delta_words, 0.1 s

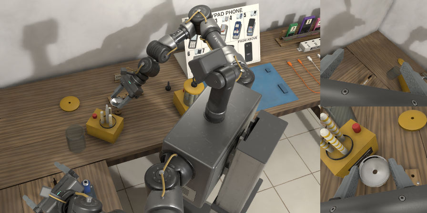R -104 1314 1109, -64 68 -36, -49 0 87, 57. L -261 992 528, -67 40 63, 60 -21 77, 110. Base. Camera 1405, 5 77 64, 100 -7 0

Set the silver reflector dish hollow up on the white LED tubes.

R left 10 up 54 near 18 ccw 3 close 5 L right 0 B500500500
